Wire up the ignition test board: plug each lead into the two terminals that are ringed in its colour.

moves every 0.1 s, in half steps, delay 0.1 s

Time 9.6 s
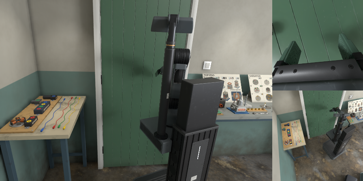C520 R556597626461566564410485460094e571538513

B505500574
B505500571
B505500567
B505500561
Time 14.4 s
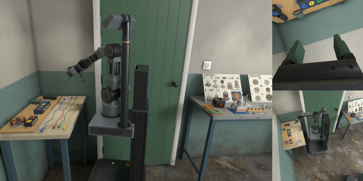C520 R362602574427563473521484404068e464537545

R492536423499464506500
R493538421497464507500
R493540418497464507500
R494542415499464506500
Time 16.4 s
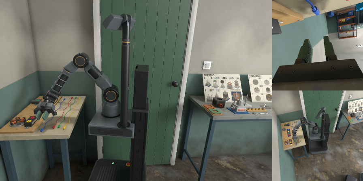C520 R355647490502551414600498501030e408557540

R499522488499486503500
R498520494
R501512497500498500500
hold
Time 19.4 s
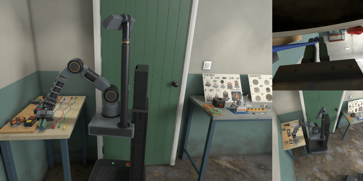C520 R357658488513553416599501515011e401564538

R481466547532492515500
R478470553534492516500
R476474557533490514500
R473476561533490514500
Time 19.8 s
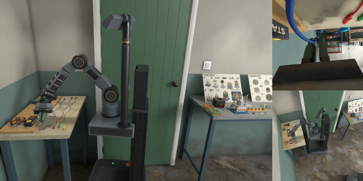C520 R353651497511571431597506522011e408557540

R471478565533492514500
R471480568533492514500
R470482570533492514500
R470484573533492514500
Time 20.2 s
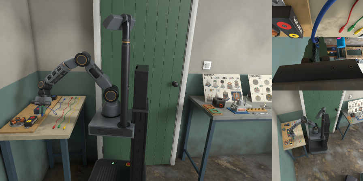C520 R347646511507587451595510531011e412553543

R469484576533492514500
R468486574535490513500
R467488577535490513500
R467490577533492514500
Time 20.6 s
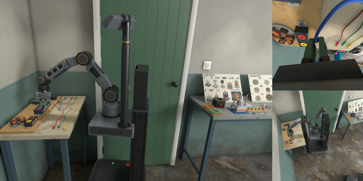C520 R339642529499597477591510541011e413552545

R468490579534492516500
R467490577534492516500
R467492577533492514500
R467494577533490514500
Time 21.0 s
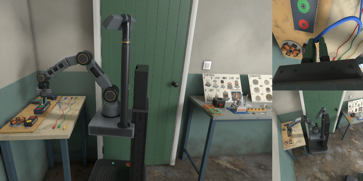C520 R333640544490599499587509547011e413552547

R466496575533490514500
R470498573533492514500
R472502569533492514500
R473504564533492514500
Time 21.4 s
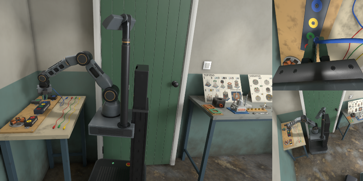C520 R325639563478594524583505556011e411554549

R476508554527494511500
R481514544519494507500
R488518529509496503500
R496520515
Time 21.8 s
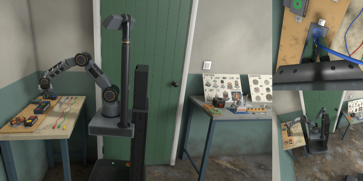C520 R320641574470587539580500560011e409556551

R497514507
R499504503
hold
hold
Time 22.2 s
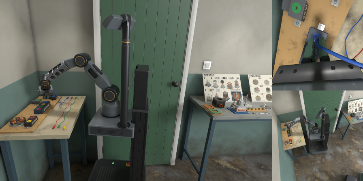C520 R319643575470587539580501561011e408557551

R498506497
R494510494
R494514494
R496514498503500501500
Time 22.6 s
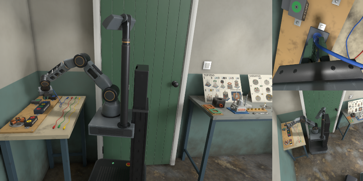C520 R319644574470587539580500561011e407557551

R497512499
R499508498500500500500
R500506500
R500508500
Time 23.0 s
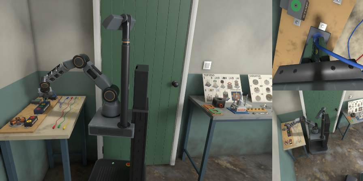C520 R318646574470587540580500560011e406559550

R500508500
R500508500
R500506500
R500506500
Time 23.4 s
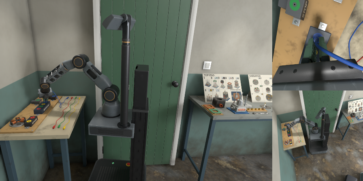C520 R318648574470587540580500560011e405559551

hold
hold
hold
R500510500
R500518500
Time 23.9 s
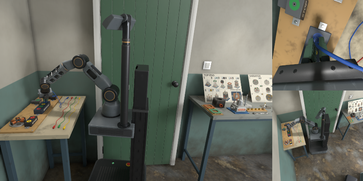C520 R318649574470587540580500560011e405559551

R500524500
R500526500
R500526500
hold
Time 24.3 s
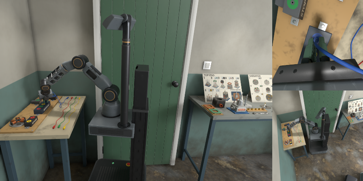C520 R318651574469586541580501560011e404560550

R500518500
R500512500
R500506500
R500500500
R500498500
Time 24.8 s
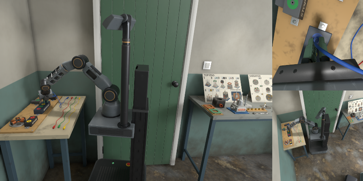C520 R318651574469586540580500560011e404560550

hold
hold
R500498500500500500510
R500498500500500500508
hold
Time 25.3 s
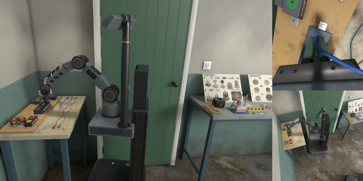C520 R318651574470587540580500560011e404560551

hold
hold
hold
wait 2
R505476497
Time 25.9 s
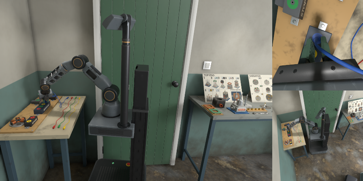C520 R318651574470587540580500560019e404560551

R510452493
R516426499502496496500
R521418506502490489500
R522430514505484482500
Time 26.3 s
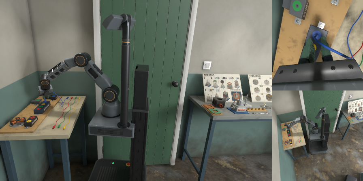C520 R321637574471587540577497563019e411554550

R522452522508478476500
R521470527508474473500
R520478530508472473511
R518484531508474473500
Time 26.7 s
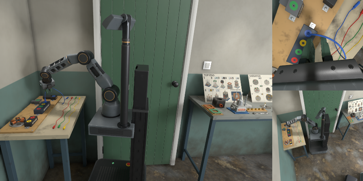C520 R325629578479589540565482574019e414552551

R518488534508474473500
R518494534508474473500
R519498535508474473500
R517502537508474473500
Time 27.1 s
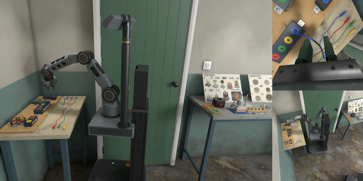C520 R329627585490590542544466583030e414552554

R517502537508474473500
R516502538508474473500
R516506538508474473500
R516508538508474473500
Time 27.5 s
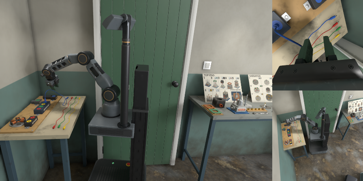C520 R333627594499589546518454587030e412554556

R514508536509474474500
R513510537508474473500
R513512537508472473500
R513514537508472473500
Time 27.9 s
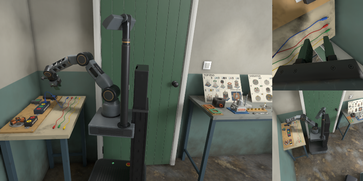C520 R336630602507585552491448585030e410556558

R513514537508474473500
R512514535510474472500
R512516535509474474500
R512516535509474474500
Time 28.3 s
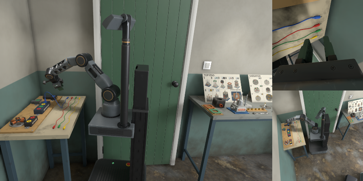C520 R339633609513579560463448577030e408558561

R509516535508474473500
R508518533508474473500
R507518532508474473500
R508518531508474473500
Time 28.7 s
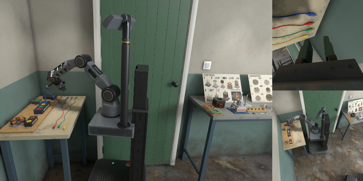C520 R341636617516573567439454565030e406561563

R506518530509474474500
R506520527508472473500
R505522526508472473500
R505520526508474473500
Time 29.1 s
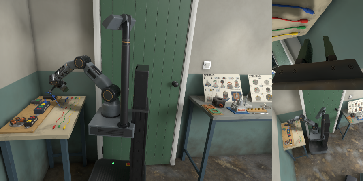C520 R342641623515565574419465548030e404563565

R504520524508474473500
R503522522508474473500
R501522519509474474500
R501522516509474474500
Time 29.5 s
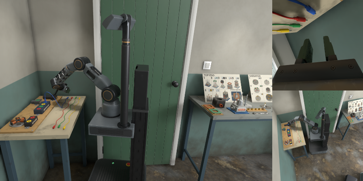C520 R343645628513557581406480529030e402566566

R500522514507474474500
R499518510506478477500
R499518506506482484500
R499520503503490491500
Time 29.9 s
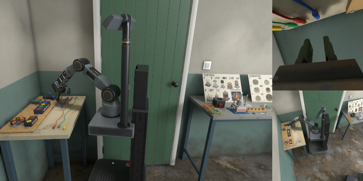C520 R343650631508551586401497511030e400568568

R501520502501496494500
hold
R500504500
hold
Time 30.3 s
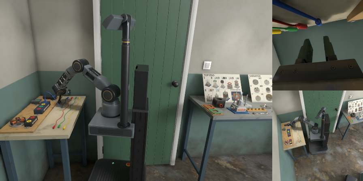C520 R343653631507550586400500507030e399570568

hold
R493506500501496502492
R487514499501494502500
R487526499500494500500
R490530499500494500500
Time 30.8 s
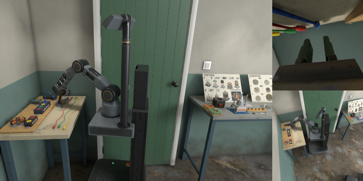C520 R341654631504550587400500505030e398571568

R496528501
R499522498
R500516500
R500508500
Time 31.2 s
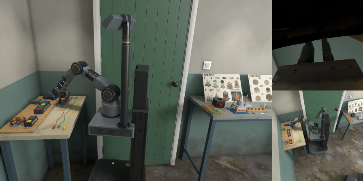C520 R340660631502550587400500503022e396575569

R500504500
hold
hold
R500500500500500500478
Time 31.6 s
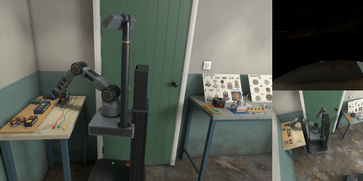C520 R340662631502550587400500503022e395576569

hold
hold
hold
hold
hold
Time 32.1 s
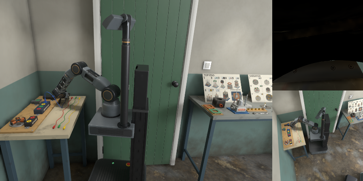C520 R340662631502550587400500503010e395576569

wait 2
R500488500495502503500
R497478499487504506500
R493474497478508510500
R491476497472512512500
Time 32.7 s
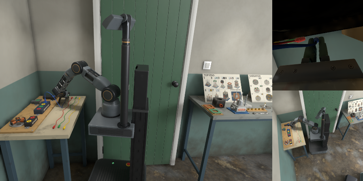C520 R340659631502553585400498504010e397574569

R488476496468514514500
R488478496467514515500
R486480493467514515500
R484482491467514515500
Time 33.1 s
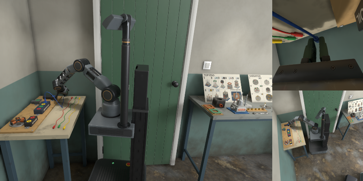C520 R338654630504571570402490515011e400569570

R483482492468514514500
R483482492468512514500
R484484491467512515500
R483482489467514515500
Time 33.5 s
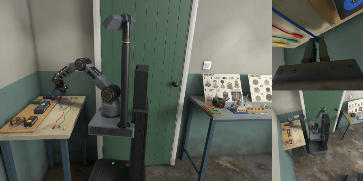C520 R334651628501586551405485528011e402568573

R481484489467514515500
R481486489466514513500
R481486489466514513500
R481484489467514515500
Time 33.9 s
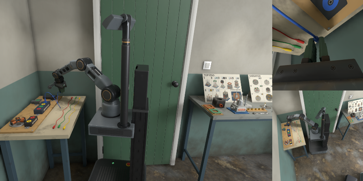C520 R330647626496596528411484542011e403569576

R481486489467514515500
R481488489468514514500
R481490489468512514500
R481490486467512515500
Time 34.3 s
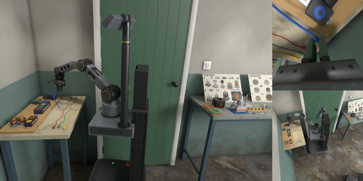C520 R326644623487599505418486555011e403572580

R481492486467514515500
R481492489467514515500
R481496489467514515500
R483498489468514514500
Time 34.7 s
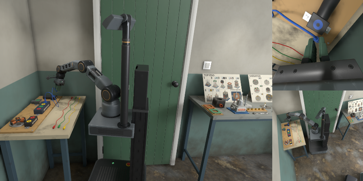C520 R322642621476595483425493566011e403575584

R486502490474512512500
R490504492479508509500
R491512494487504506500
R492520496
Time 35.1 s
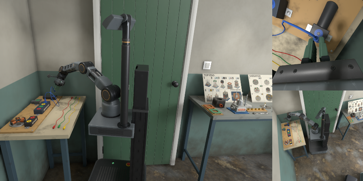C520 R319642619465588467431500573011e403578588

R496516498
hold
hold
R498508497
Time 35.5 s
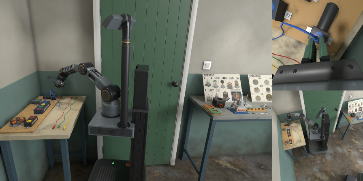C520 R318645618464587466432501573011e402580588

R495514496502500499500
R496516498
R497512499
R500510500
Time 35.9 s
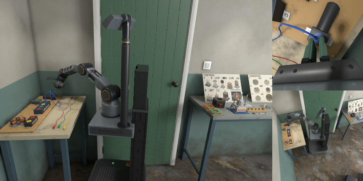C520 R317648618465587466432500573011e402581588

R500506500
R500506500
R500506500
R500506500
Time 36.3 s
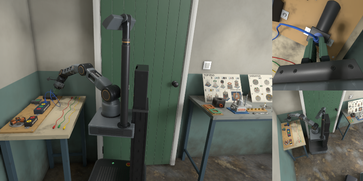C520 R317650618464587466432500573011e401582588

R500506500
R500508500
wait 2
R500500500
R500494500
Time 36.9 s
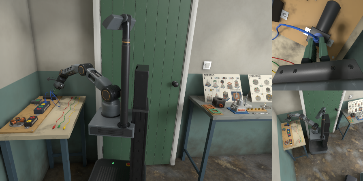C520 R317650618464587466432500573011e401582588

R499492498
hold
R497500499
R498504501
